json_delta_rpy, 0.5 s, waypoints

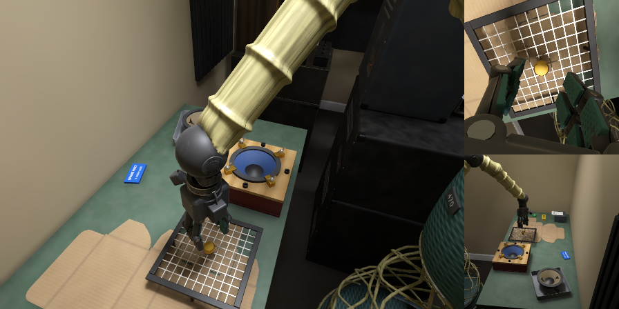R 653 204 141, 0 -1 -100, -49 -87 1, 54. Camera 487 486 644, 28 -70 -65, -92 -39 2

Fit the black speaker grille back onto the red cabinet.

{"arm": {"position": {"x": -0.2, "y": 0.5, "z": -71.2}, "rotation": {"roll": 0.0, "pitch": 0.0, "yaw": -0.1}, "grip": 0.45}}
